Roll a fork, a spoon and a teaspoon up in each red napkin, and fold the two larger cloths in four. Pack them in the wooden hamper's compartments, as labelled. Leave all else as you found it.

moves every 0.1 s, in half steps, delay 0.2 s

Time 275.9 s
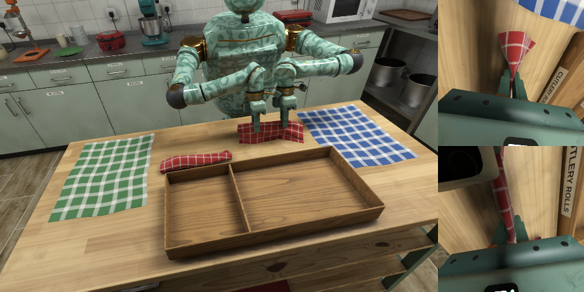C539 R529637440504597477517477404017e456598448 L559637445505597477516476404007e625587481

R502506487484498498500 L502504484485500497500
R503508485484498498500e500526507 L504506484485500497500
R504510484485498497500 L504508481484498498500
R506512482485498497500 L504510478484498498500
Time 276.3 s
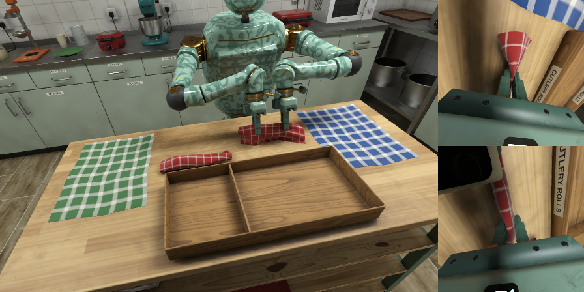C539 R530638437506594468516467407017e456600449 L559638442507594468515467407007e625589481

R504514481485500497500 L504512478484498498500
R504516481485500497500 L504514478484498498500
R504516481485498497500 L504514478485500497500
R505514479484498498500 L504512478487500498500
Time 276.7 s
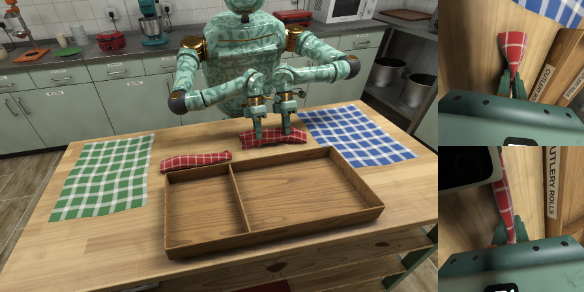C539 R531641432508590458515457411017e456606451 L560641437509590457515456411008e625593482

R505512479486500499500 L504510478486498499500
R505512479487498498500 L504510478486498499500
R504514481488498496500 L504510478487500498500
R502512480487500498500 L502512480488500499500
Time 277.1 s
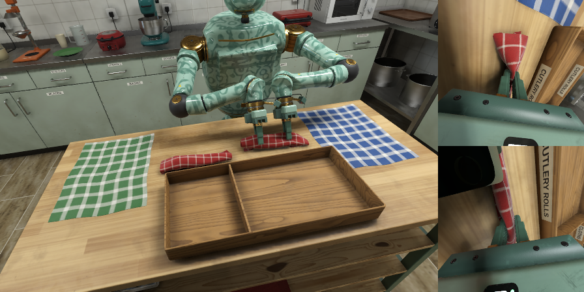C539 R532644427509585448515447416017e456610453 L561644432511585448514447416007e625597482

R504510481487500498500 L504512481488498499500
R505508486 L503512485490498500500
R501504491494498498500 L503506490
R501504496 L502506494
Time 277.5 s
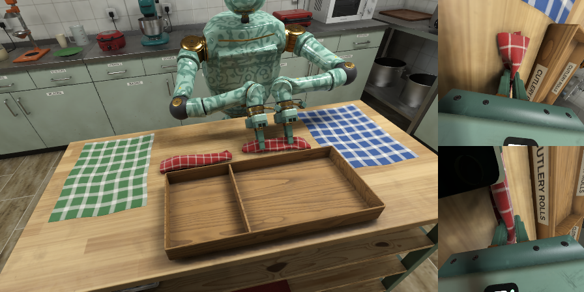C539 R533646423511580441513440421017e455614454 L562646428512580441513440421007e624600483

hold
hold
hold
hold
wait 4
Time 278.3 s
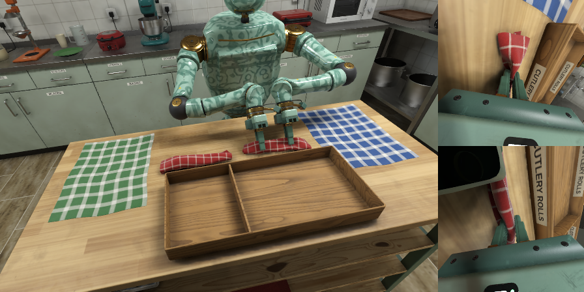C539 R533647422512579439513438423017e455614455 L562646427512579440513438422007e624601483

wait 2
R501502498500500500510 L501502498500498500507
R501500498500502500517 L501500498499498502521
R500498500 L500498500500500503500
R500500503503500500513 L499492502502500501514
R499498502 L499490502
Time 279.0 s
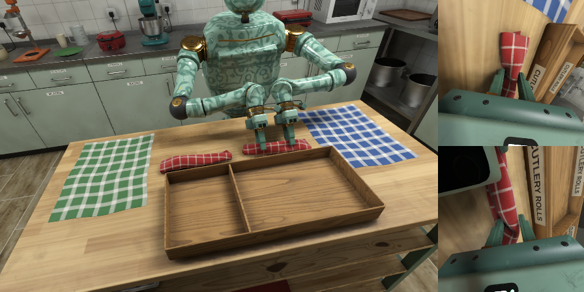C539 R533646422512578439513438423033e455614454 L563646427512578439513438423028e624601483

R499502502 L500492500
hold
hold
hold
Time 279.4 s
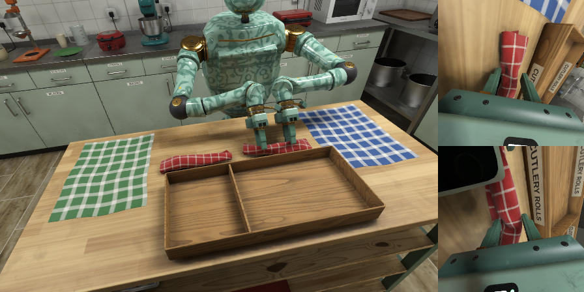C539 R533645422512579440513439422045e455613454 L563644427512579440514439422042e625600483

R499500502 L500498503
R499496509502500501500 L497494510502500501500
R496490516503500502503 L497486518504500501504
R493480527506500502500 L496478526504502501500
R491474533509502501500 L494474533507502500500
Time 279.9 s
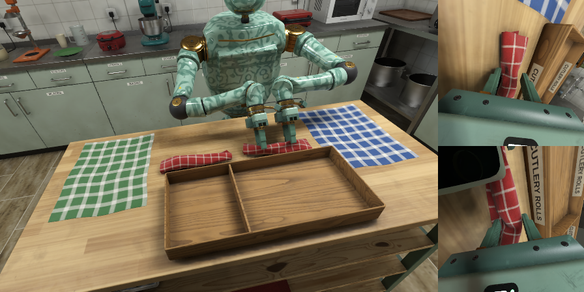C539 R533645422512579440513439422046e455613454 L562644428512579440514439422042e625600483

R492472539512502501500 L493470537513500502500
R489472539515500503495 L496470536518500503496
R482472539521500505500e497468488 L500470537520500502500
R479470536525500506495e491462489 L508472537524500505496
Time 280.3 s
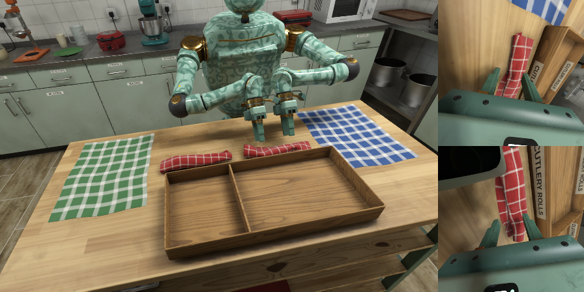C539 R531640429511583445513444418048e455610452 L561638434511583445514444418046e626595482

R473472535526500504500 L515474538525500506500
R465472531525500506495 L520474537526500504496
R460474528525500506500 L526476536525500503500
R456474523526500504497 L533476533525500503497
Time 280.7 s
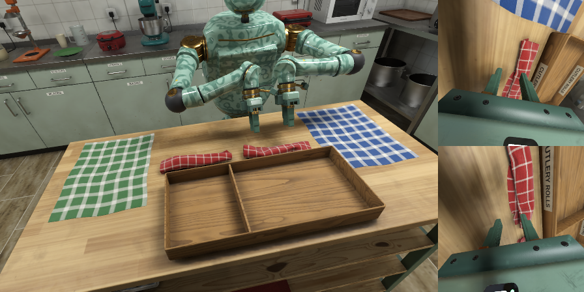C539 R527634437508591460515459410040e453602450 L563632442507591460515459410038e629587483

R456474520524500505500 L535478530524500505500
R458478517521500505500 L533482526521500505500
R466484513518500503500 L528486520516500502500
R475488507512502501500 L521490512512500501500
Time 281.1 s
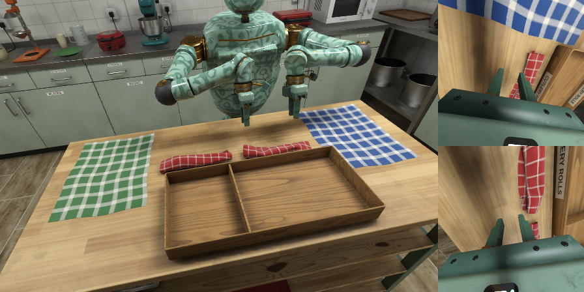C539 R517628442504597477517477404032e445593450 L569627450504597477516477404031e635581487

R486492505506502502500 L513496507
hold
R500500500
hold
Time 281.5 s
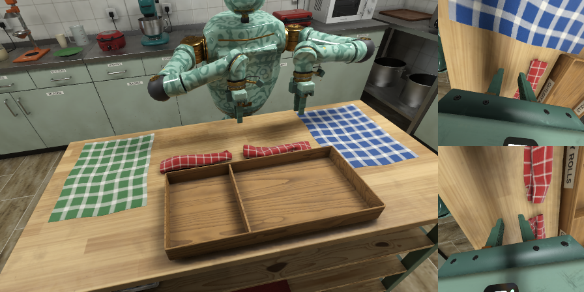C539 R512626444503599486516486402032e440589450 L574625452502599486517486402031e638579490

L497498500
L499498502
B501503503
B502511510
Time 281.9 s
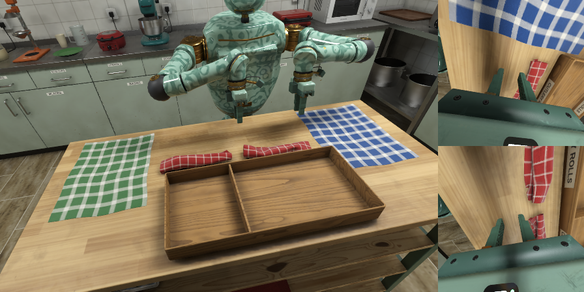C539 R512626444502599486516486402032e440589450 L574625452502599486516486402031e638579490

B505523521
B507535533
B509545542
B510553549
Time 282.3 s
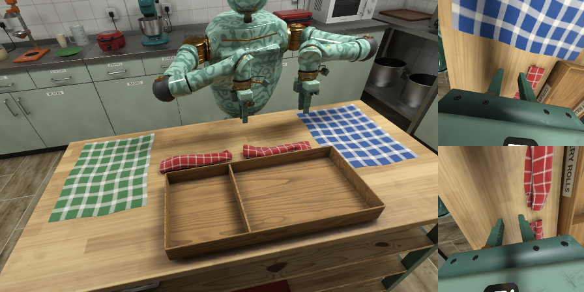C539 R520626444503599486519486403032e449589448 L582625454503599486520486403031e645579494

B510558554
B510561557
B511562557
B511560555
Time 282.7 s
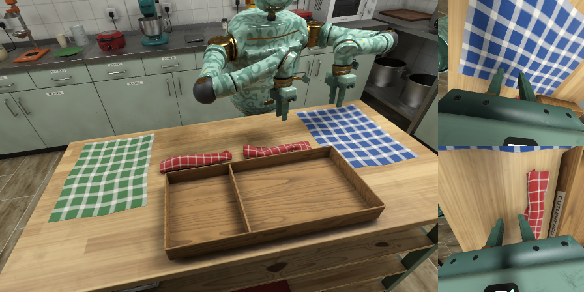C539 R560626446505599487533486407032e489589440 L620625465505599487534486407031e677579514

B510555551
B509548545
B508539536
B506528526
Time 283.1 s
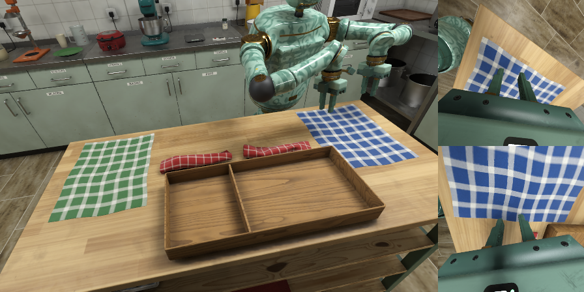C539 R606626456507599488548486414032e537589437 L662625485507599488549486414031e709579542

B503516515
hold
hold
hold
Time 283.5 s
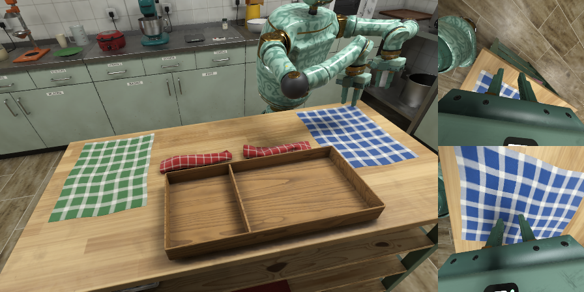C539 R628626464507599488556486418032e560589439 L681625498508599488556486418031e723579559

hold
hold
hold
hold
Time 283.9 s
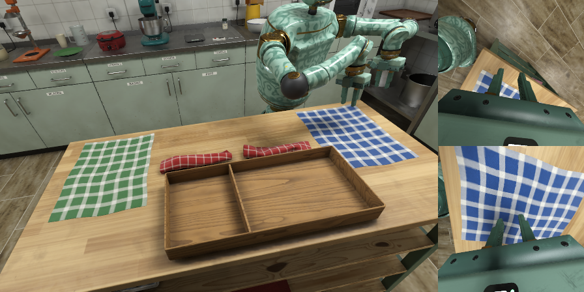C539 R628626464508599489556486418032e560589439 L680625497508599488556486418031e723579559

R500498493500506500500 L494500501500506500500
R501498486502512501500 L487500501502512501500
R499498474503518500500 L481498499503518500500
R499500467503524500497 L477500498503524500497
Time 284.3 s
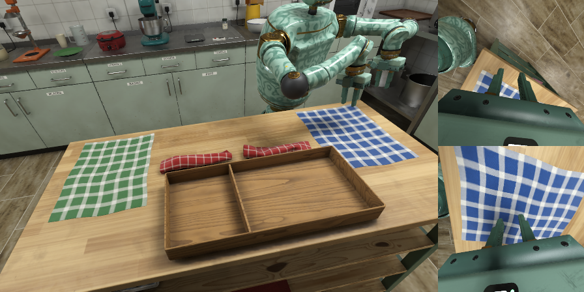C539 R628626463508599488554486417032e560589439 L680625497508599488554486417031e723579558

R500500463503528500500 L471500499503528500500
R501498461504530501500 L468500499503530500500
R502498460504532501500 L468502499504532501500
R502498460503532500500 L468504499504532501500
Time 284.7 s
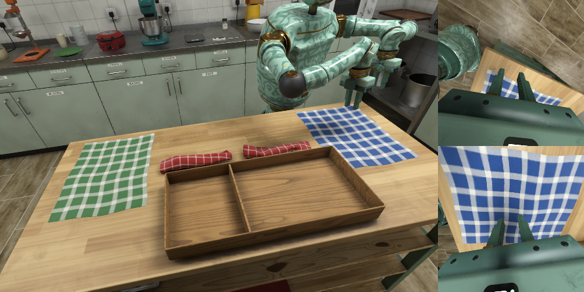C539 R628626456506599490539488409029e558588439 L675625497506599489539488409028e721580555

R502498460503532500500 L468504499504530501500
R501498461504532501500 L467502501503532500500
R501498461504530501500e500500500 L467502501503532500500
R502498462503530500500 L468504499504532501500
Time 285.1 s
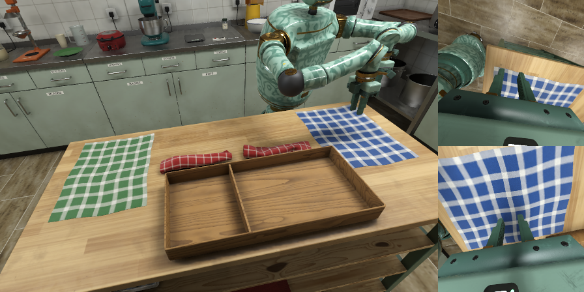C539 R628626447503600492516492402029e557586439 L668626497504600492516491402028e719582550

R503498465503532500500 L468504499504532501500
R503498465503532500500 L467504501504530501500e483518476
R503498465503532500500 L467504501503530500500
R505498466504532501500 L468506499503532500500
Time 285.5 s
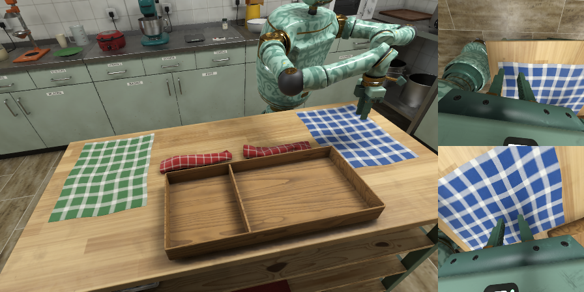C539 R629626438501600495492495400029e557585439 L661627496502600494491494401028e716584545

R505498466504530501500 L468506499504532501500
R503500468503530500500 L467504501504532501500
R505500469503532500500 L467504501502532501500
R505498469503532500500 L467506501502532501500
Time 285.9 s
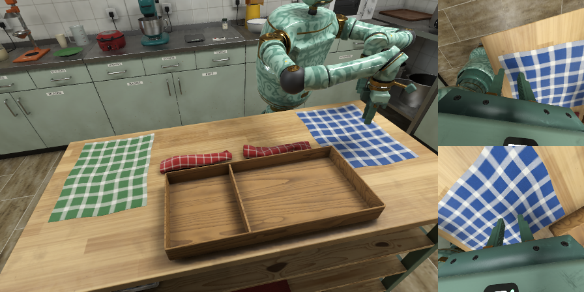C539 R630625430500600498468498405029e559583439 L654628496501600497468497405028e711587539

R507500470501532498500 L467508501504530501500
R507504470500532500500 L467506501503530500500
R505508469500532500500 L467506501500532500500
R507510470498530499500 L468510499500532500500e474526481
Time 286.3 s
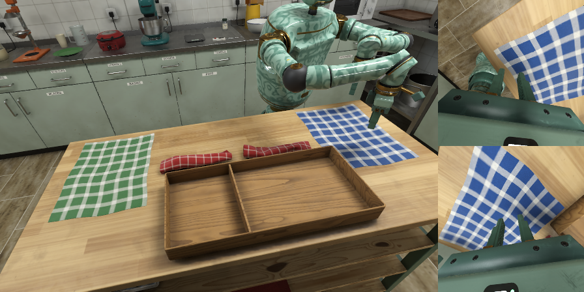C539 R631626423500600500446500416029e561582439 L647630496500600500446500416028e707589534

R505514472498530499500 L467512498500532500500
R505516472500532500500 L466512500499532502500
R505518472500532500500 L467512501499532502500
R506520475500532500497 L467512501500532500500
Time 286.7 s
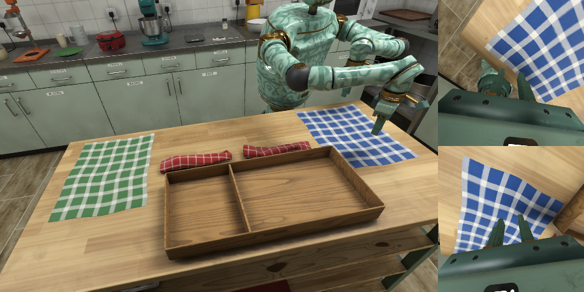C539 R632628417500600500427500431029e564582439 L639632496500600500427500432028e701593530

R506522475500532500497 L467514501500532500500
R506524475498532499500 L467516501500532500497
R506526475498532499500 L467518501499530502497
R506526477500530500500 L466516500499530502500
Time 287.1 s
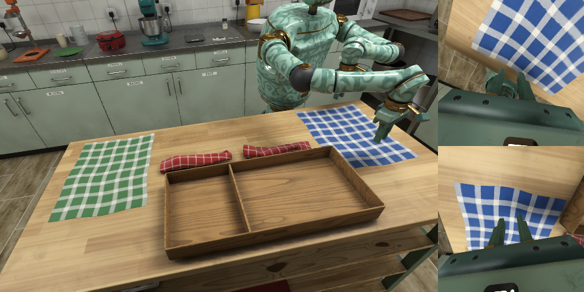C539 R634633411500600501413500452026e568583440 L632635496500600500412500452028e695598526

R505524479499528502500 L468516499498530499500e469530492
R506522482500526500500 L473514500498526499500e472530495
R503516485498520499500 L479510502499520502500
R504510491498514499500 L484508501499514502500
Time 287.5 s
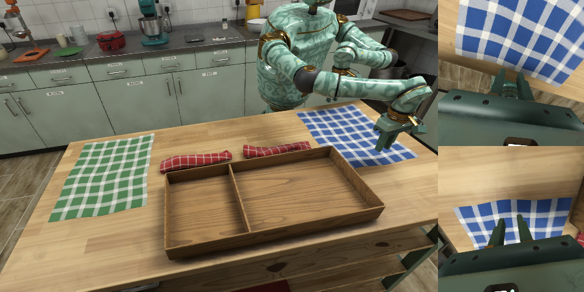C539 R635639405500600500404500473026e572585441 L625639495500600500404500474025e689604524

R501504496500508500500 L492504501500506500500
hold
L499498502500500500500
hold
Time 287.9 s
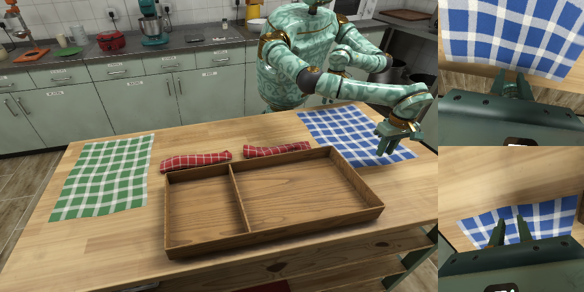C539 R636642403500600500401500485026e575586442 L622641495500600500401500484025e685607523

R500500500 L502500501
R501508498 L503510500
R500518497 L504520498500502500500
R498524496497502500500 L505524496
R498524496 L507524497500502500500
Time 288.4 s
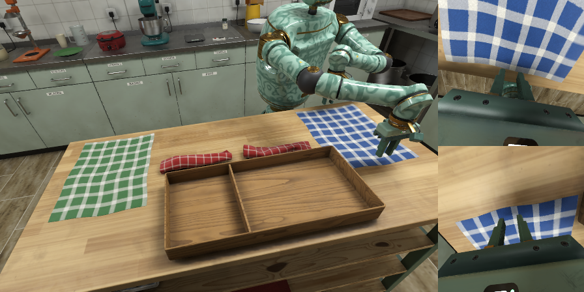C539 R636643402500600500401500485026e575587442 L622642495500600500401500484025e685608524

R498524496 L507524497
R498520496500502500500 L505522496498502499500
R500512497 L503512500
hold
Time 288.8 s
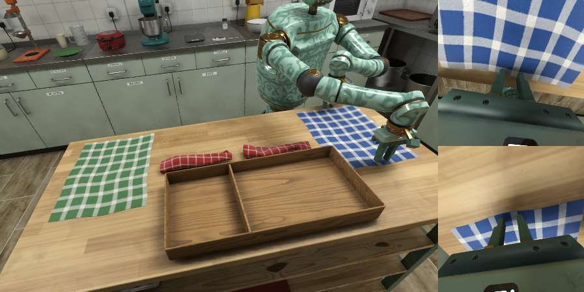C539 R635648401500600499401500486026e576590443 L623648495500600500401500486025e685613526

hold
hold
L498500499
R499500502
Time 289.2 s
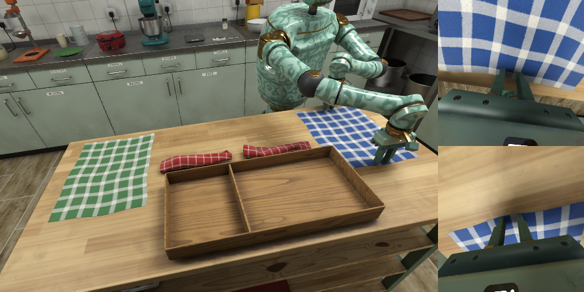C539 R635650401500600500401500487026e577590443 L624649494500600500401500487025e685615527

R499502502 L499502502
R499504502
R499506502 L500504500
L500506500
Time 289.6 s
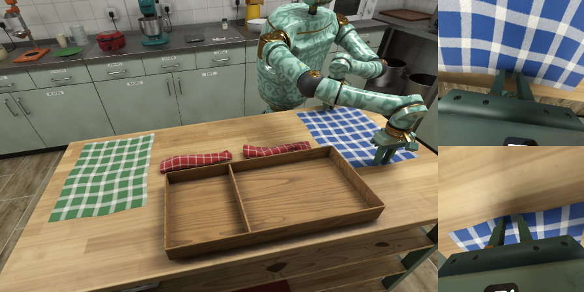C539 R635650401500600499401500487025e576591443 L623650494500600500401500487025e685615527

L500506500
R500506500500500500493 L500506500500500500493
hold
R499508502501500498490
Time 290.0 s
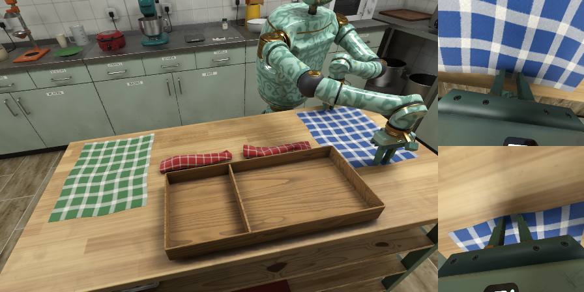C539 R635650401500600499401500487025e577591443 L623650494500600500401500487025e685615527

R499506502 L500504500
R502506501502500501509
R502506501
hold
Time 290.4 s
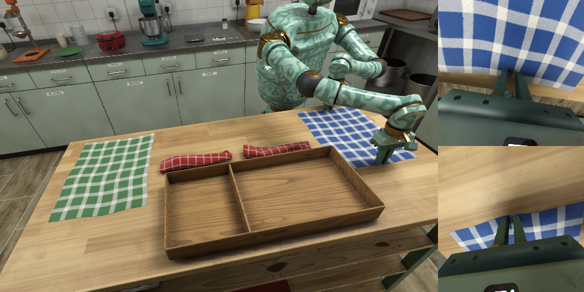C539 R635650401500600499401500487011e576591443 L623650494500600499401500487019e685615527

L500504500502500501503
R499506502500500500493 L500504500502500501495
L500504500500500500500
hold
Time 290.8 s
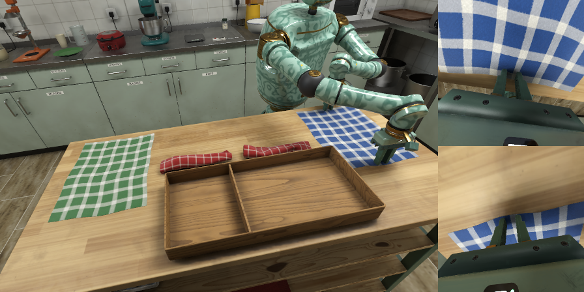C539 R635650401500600499401499487020e577591443 L624650494500600500401500487021e685615527

hold
R499506502501500498496 L499504502500500500495
hold
R500506500500500500496 L499506502500500500497
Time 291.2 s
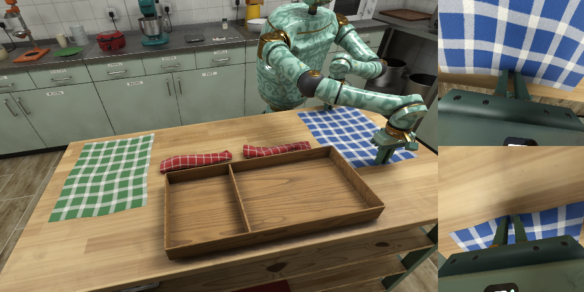C539 R635650401500600499401499487010e577591443 L624650494500600500401500487009e685615527

hold
R500506500502500501495 L500504500502500501495
hold
hold
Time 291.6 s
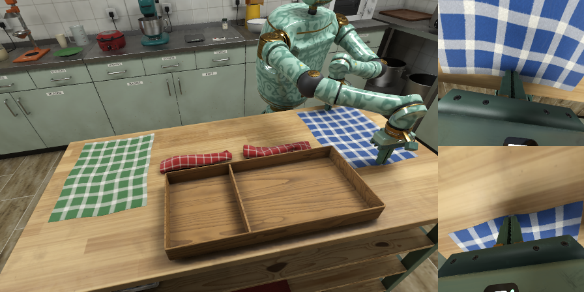C539 R635650401500600499401500487000e576591443 L623650494500600499401500487000e685615527

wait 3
R502502501501500498500 L500500500
R502498501 L500496500
hold
hold
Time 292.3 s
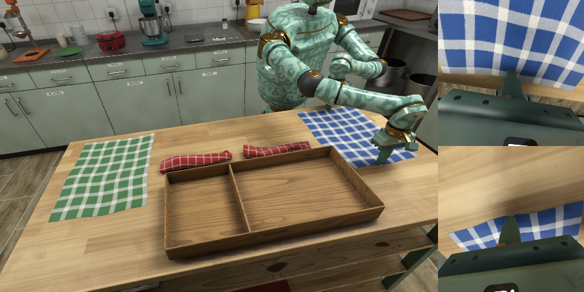C539 R635650401500600500401500487000e577591443 L624650494500600500401500486000e685615527

R499498502 L499498502
hold
hold
R500498500500500500540 L500500500500500500540
R500498500500500500540 L500500500500500500540
